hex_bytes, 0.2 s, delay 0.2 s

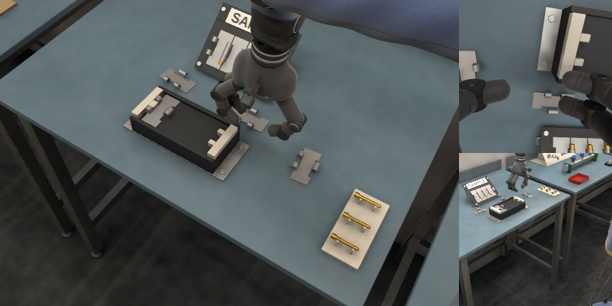R 57 685 571, -7 100 5, -87 -8 48, 53, tips 0 -39 162, 15 37 164, -15 37 163. Camera 776, 1 81 59, 100 -1 0

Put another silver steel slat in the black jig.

7C765B89A8458097EBA72800800800800800800800800800
